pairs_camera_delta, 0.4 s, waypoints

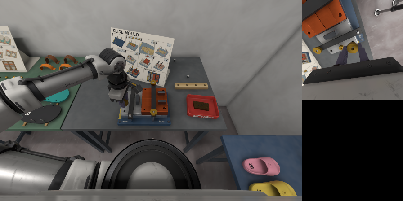R -124 6 563, -1 58 82, -19 80 -57, 31. Base. Head 0 54. Camera 604, 0 -58 -81

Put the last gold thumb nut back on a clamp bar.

position x=+18 y=+22 z=-21 rotation rx=+0.1 ry=-12.2 rz=-18.3 grip=-30 | base forward=+0 left=+0 turn_left=+0.0 | head pan=-0.1 tilt=+0.0
